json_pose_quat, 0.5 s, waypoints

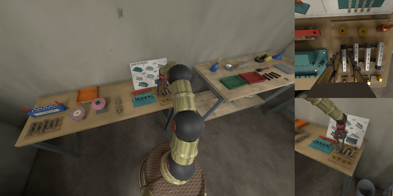R 670 -235 36, 0 0 -100, -8 -100 0, 27. Camera 50 161 841, 58 -23 -78, -36 -93 0
{"arm": {"position": [0.670, -0.235, 0.036], "rotation": [0.000, 0.999, -0.042, -0.001], "gripper": 0.027}}

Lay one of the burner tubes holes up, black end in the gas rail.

{"arm": {"position": [0.671, -0.235, 0.036], "gripper": 0.013}}
